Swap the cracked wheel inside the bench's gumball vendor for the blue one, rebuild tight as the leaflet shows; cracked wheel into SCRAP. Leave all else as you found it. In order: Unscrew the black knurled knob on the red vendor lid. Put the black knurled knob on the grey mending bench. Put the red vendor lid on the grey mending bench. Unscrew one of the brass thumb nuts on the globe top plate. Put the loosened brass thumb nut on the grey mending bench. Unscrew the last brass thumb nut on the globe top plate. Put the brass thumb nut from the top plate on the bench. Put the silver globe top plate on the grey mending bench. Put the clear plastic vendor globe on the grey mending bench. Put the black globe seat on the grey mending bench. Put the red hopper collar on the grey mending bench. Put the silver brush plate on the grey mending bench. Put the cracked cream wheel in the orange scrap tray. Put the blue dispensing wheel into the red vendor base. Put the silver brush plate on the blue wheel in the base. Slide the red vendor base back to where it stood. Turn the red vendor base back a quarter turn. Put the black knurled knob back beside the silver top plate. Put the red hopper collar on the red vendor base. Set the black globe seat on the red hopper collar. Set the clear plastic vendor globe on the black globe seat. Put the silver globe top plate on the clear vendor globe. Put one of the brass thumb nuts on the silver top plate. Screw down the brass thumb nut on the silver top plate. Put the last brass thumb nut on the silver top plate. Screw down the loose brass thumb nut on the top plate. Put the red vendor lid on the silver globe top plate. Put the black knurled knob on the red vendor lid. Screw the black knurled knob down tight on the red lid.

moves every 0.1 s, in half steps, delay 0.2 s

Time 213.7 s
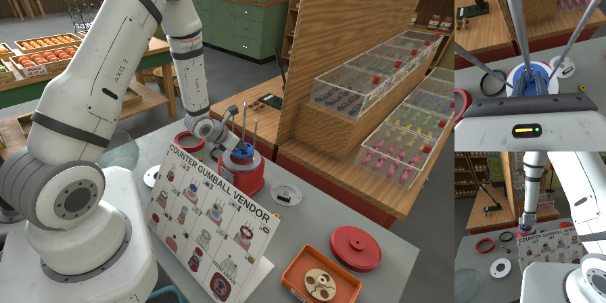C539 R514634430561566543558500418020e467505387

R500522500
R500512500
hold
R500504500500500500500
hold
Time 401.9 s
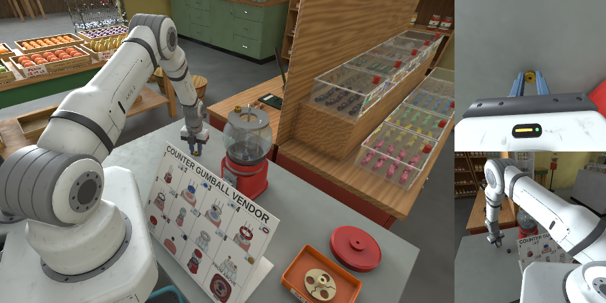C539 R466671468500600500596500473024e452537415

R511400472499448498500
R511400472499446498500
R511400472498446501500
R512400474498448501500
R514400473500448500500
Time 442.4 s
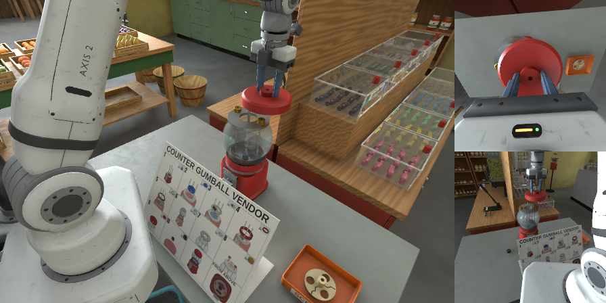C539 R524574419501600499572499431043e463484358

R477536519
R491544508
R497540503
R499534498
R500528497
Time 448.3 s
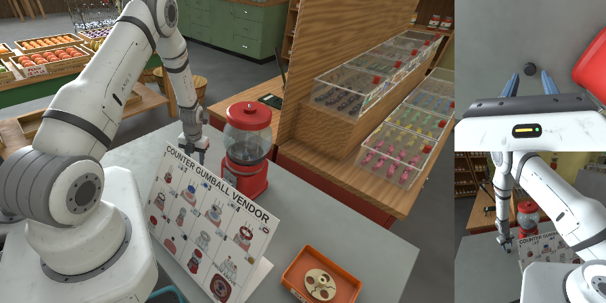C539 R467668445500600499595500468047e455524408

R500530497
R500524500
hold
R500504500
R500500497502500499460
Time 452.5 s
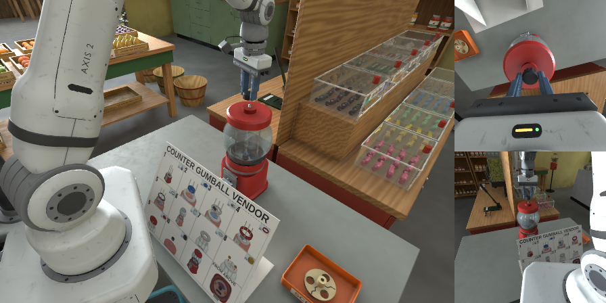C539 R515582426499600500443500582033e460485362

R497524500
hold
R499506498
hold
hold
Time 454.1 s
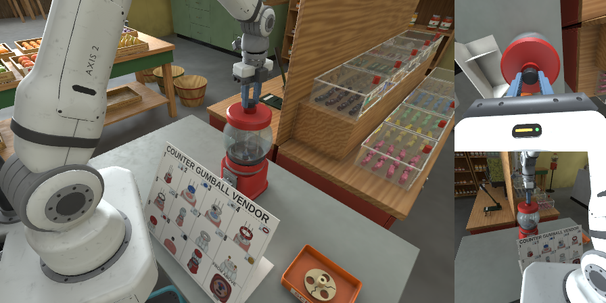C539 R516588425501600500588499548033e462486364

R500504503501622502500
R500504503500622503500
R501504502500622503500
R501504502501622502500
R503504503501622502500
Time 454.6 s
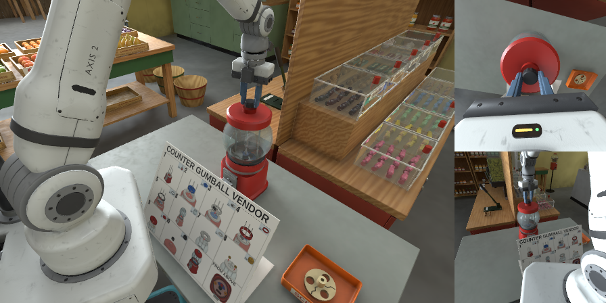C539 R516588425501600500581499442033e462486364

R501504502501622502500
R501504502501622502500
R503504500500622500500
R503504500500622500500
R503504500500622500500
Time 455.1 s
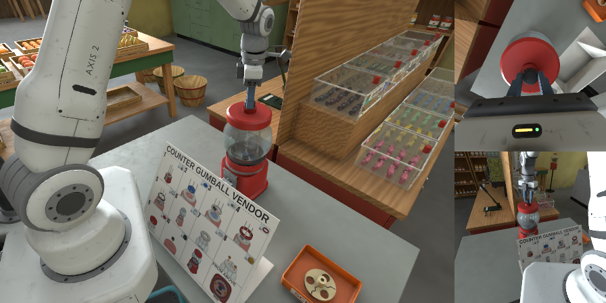C539 R516588426500600500483500401033e462486364

R503504500500622500500
R502504499500622500500
R502504499500622500500
R502504499500622500500
R502504499500612500500
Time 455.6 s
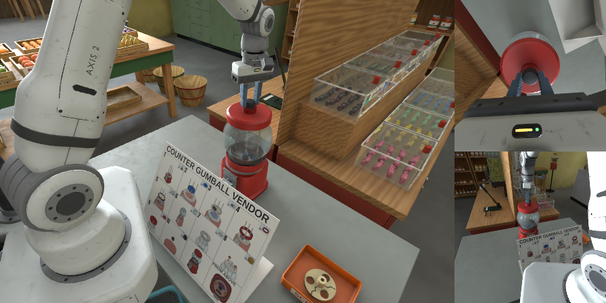C539 R516588426500600500404500473033e462486364

R500504500500572500500
hold
hold
hold
R499504498501502502510
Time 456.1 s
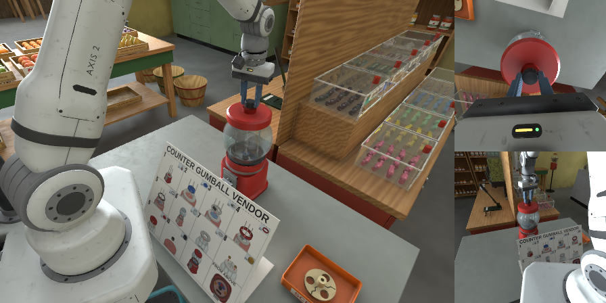C539 R516588426501600500411501546033e462486364

R499504498501502502509
hold
hold
R500500500500500500500
R500498500
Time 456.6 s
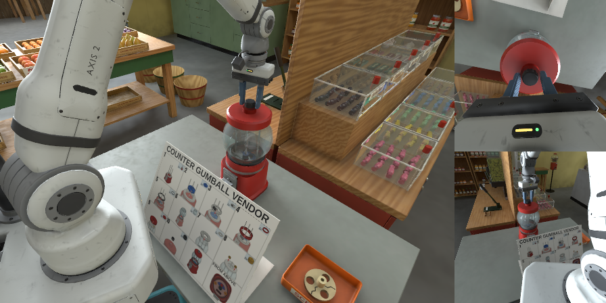C539 R516589426500600500412500547042e462486364

R500498500500474500500
R500498500500426500500
R500498500500392500500
R500500500500382500500
R500500500502380499500
R500500500502380499500
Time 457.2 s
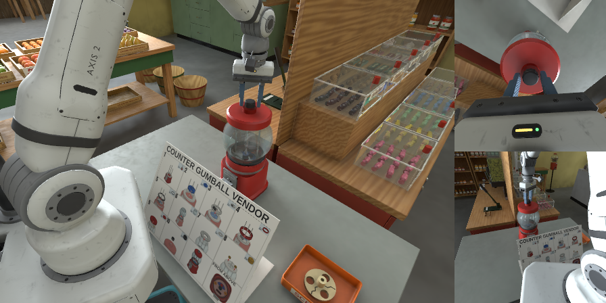C539 R516589426500600500400500502042e462487364

R499498498500380500500
R500500500500380500500
R500500500500380500500
R500500500500380500500
R500498500502380499500
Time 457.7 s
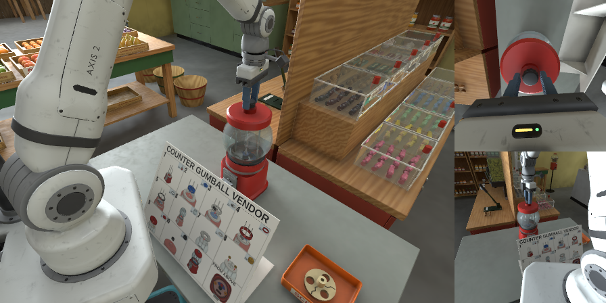C539 R516589426500600500455500411042e462486364

R500498500502380499500
R499498498500380500500
R500500500499380498500
R500500500500380500500
R500500500500380500500
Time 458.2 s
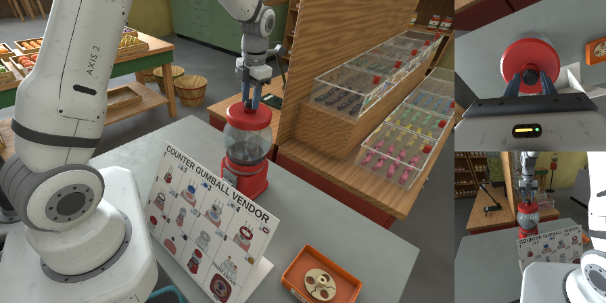C539 R516589426500600500561500421042e462486364

R500500500502380499500
R500500500502380499500
R499498498500380500500
R500498500499380498500
R500500500502380499500
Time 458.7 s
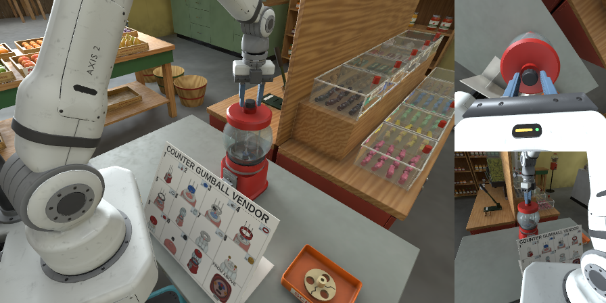C539 R516589426500600500598500520042e462486364

R498500501502380499500
R499498498500380500500
R500498500500380500500
R500500500502380499500
R500500500502380499500
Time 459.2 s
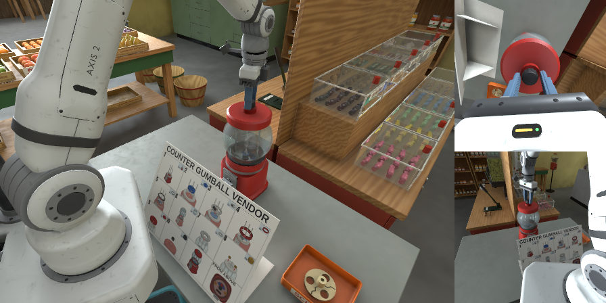C539 R516588426500600500524500597042e462486364

R499500498500408500460
R500500500500454500460
R500500500500488500460
R500498500500500500465
hold
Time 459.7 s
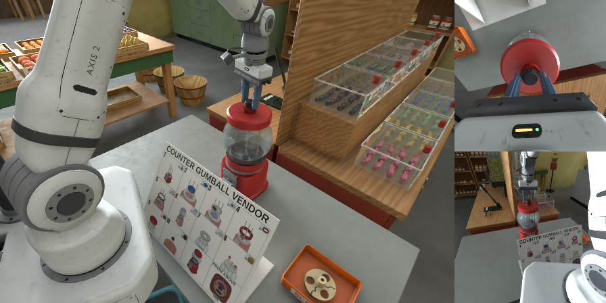C539 R516589426500600500441500581035e462486364

hold
R500498500500528500500
R500498500500574500500
R500498500500608500500
R500498500500618500500
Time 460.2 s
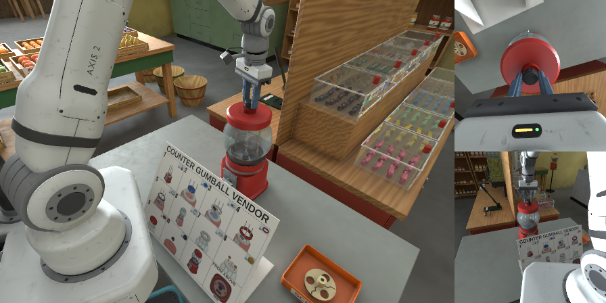C539 R516589426500600500454500589033e462486364

R498498501500620500500
R498498501500620500500
R498498501498620501500
R498498501498620501500
R498498501501620502500
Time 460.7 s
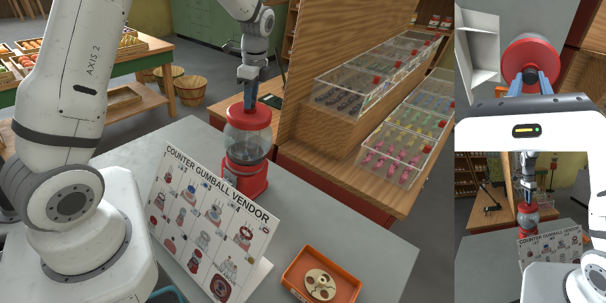C539 R516589425501600500559500581033e462486364

R500498503501620502500
R500498503500620503500
R500498503500620503500
R500498503501620502500
R501498502501620502500
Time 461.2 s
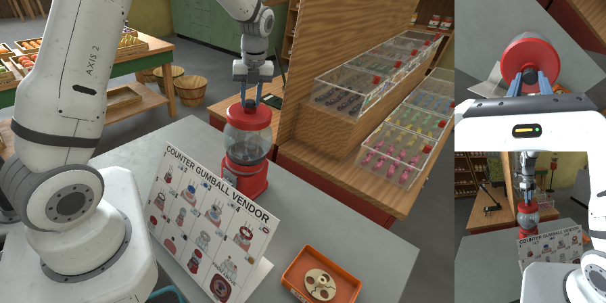C539 R516589425501600500598499483033e462486364

R501498502501620502500
R501498502501622502500
R501500502501622502500
R501500502501620502500
R501500502501620502500
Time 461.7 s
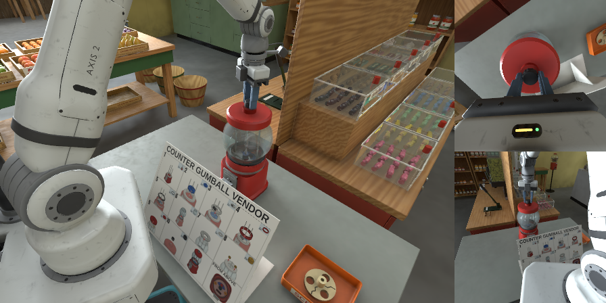C539 R516589425500600499527499404033e462486364

R501500502500620500500
R501500502500620500500
R501500502500620500500
R500500500500620500500
R500500500500620500500
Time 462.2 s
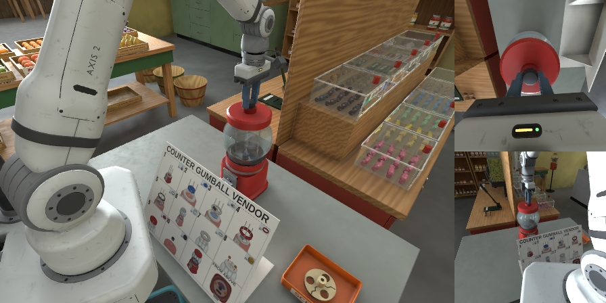C539 R516589426500600500425500434033e462487364

R500500500500620500500
R500500500500620500500
R500500500500594500500
R500498500500546500500
hold
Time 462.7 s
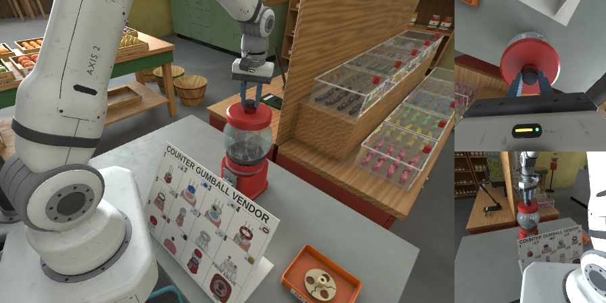C539 R516589426500600500407500537033e462486364

hold
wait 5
R500498500500500500510
hold
hold
hold
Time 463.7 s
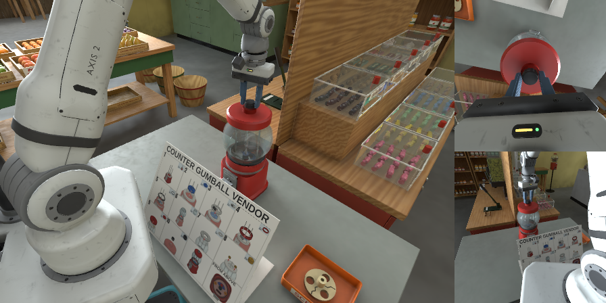C539 R516589426500600500412500547041e462486364

R499500498500474500500
R499500498500426500500
R500498500500392500500
R500498500500382500500
R500500500500380500500
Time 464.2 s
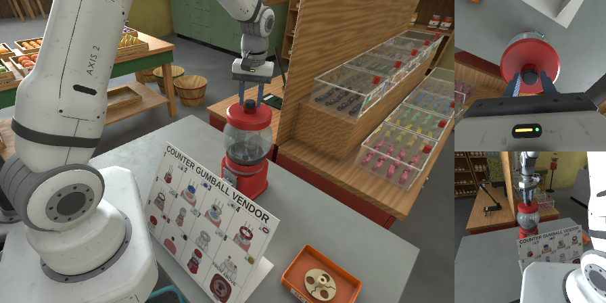C539 R516589426500600500401500513043e462486364

R500500500500380500500
R500500500500380500500
R499500498500380500500
R499500498500380500500
R500500500500380500500
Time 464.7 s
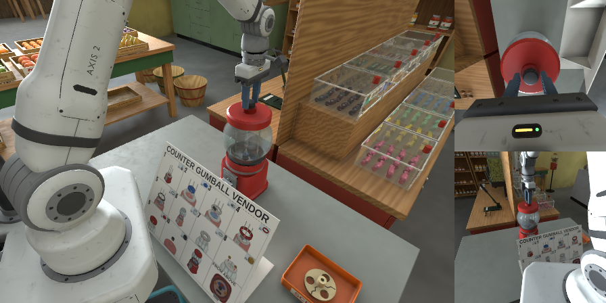C539 R516589426500600500445500416043e462486364

R500500500500380500500
R500500500500380500500
R500498500500380500500
R500498500500380500500
R500500500500380500500
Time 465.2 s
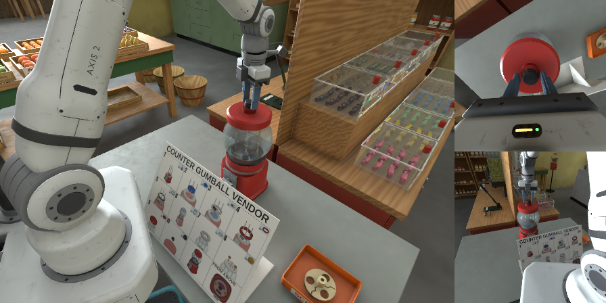C539 R516589426500600500552500414043e462486364

R500500500500380500500
R500500500502380499500
R500500500502380499500
R499498498500380500500
R500498500500380500500
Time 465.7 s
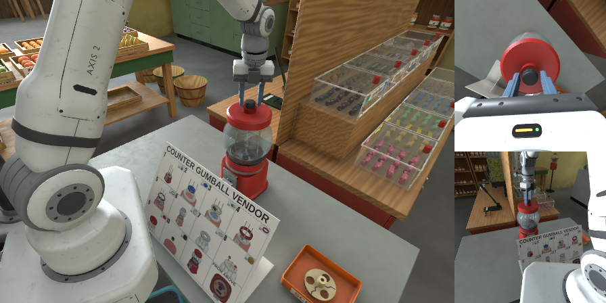C539 R516589426500600500600500509043e462486364

R500500500500380500500
R500500500500380500500
R500500500502380499500
R500500500502380499500
R499500498500380500500
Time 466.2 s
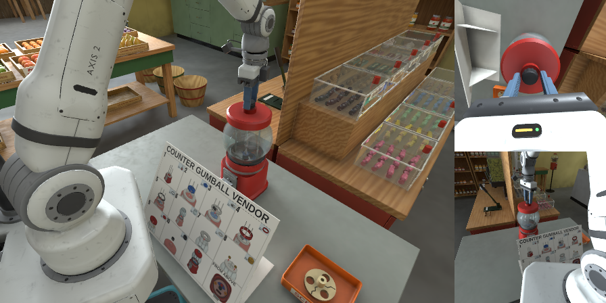C539 R516589426500600500535500594043e462486364

R500500500500380500500
R500500500502408499460
R500498500502456499460
R499498498500488500460
R500500500500498500463
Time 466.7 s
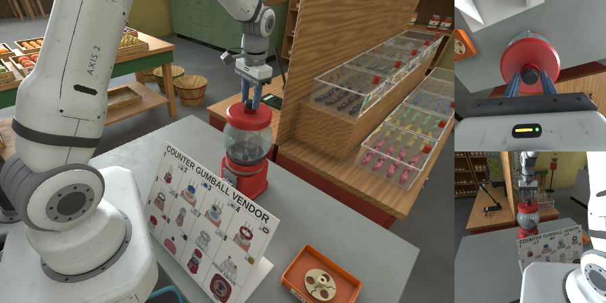C539 R516589426500600500443500582042e462486364

hold
hold
R500500500500528500500
R500500500500576500500
R500500500498608501500
R500500500498618501500
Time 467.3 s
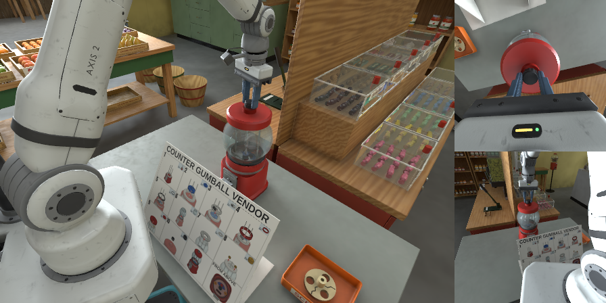C539 R516588426500600500447500585032e462486364

R500500500500620500500
R500500500498620501500
R500500500498620501500
R500500500498620501500
R500500500498620501500
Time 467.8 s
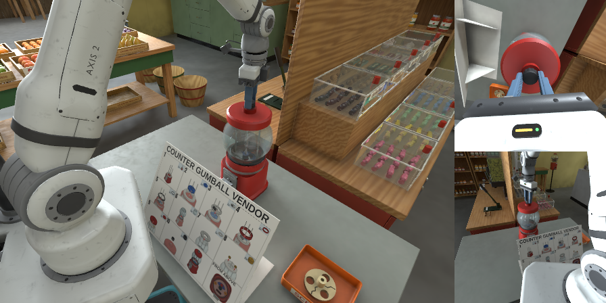C539 R516589426500600500549500587032e462486364

R500500500498620501500
R500500500500620503500
R500500500500620503500
R500500500500620503500
R500500500501620502500
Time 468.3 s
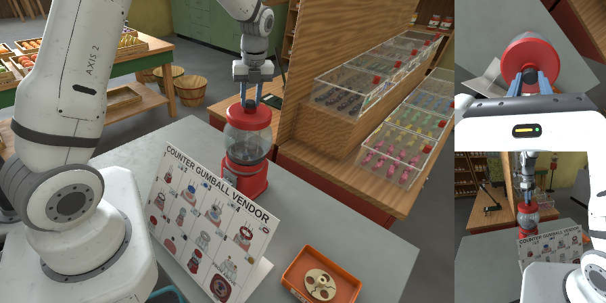C539 R516589425501600500600499494032e462486364

R501500502501620502500
R501500502501622502500
R501500502501622502500
R500500500501620502500
R500500500500620500500
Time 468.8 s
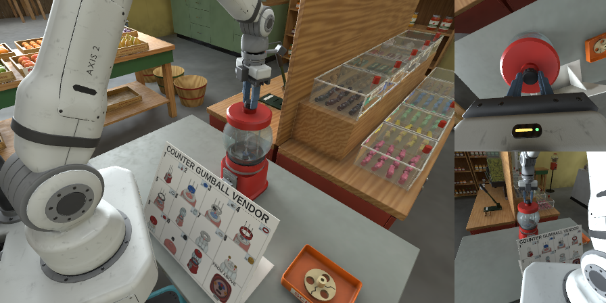C539 R516589425500600499538499407032e462486364

R500500500500620500500
R500500500500620500500
R500500500500620500500
R500500500500620500500
R500500500500620500500
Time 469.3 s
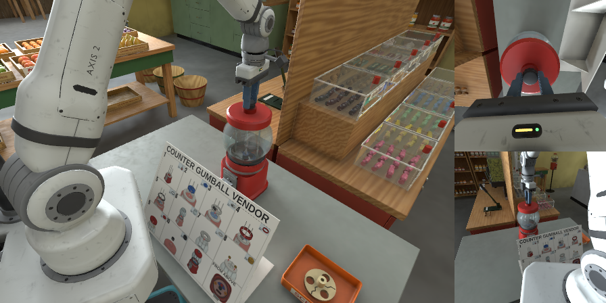C539 R516589426500600500433500426032e462486364

R500500500500620500500
R500500500500620500500
R500500500500594500500
R500500500500546500500
hold
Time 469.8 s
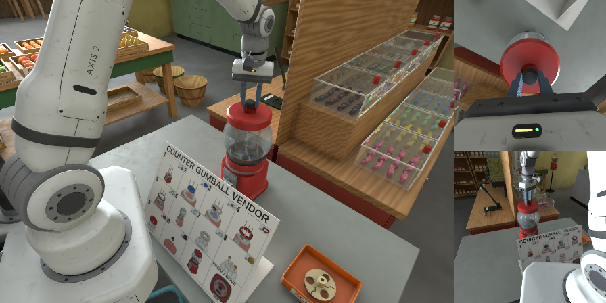C539 R516589426500600500404500528032e462486364

hold
hold
hold
R500502500
hold
hold
R500502500500500500510
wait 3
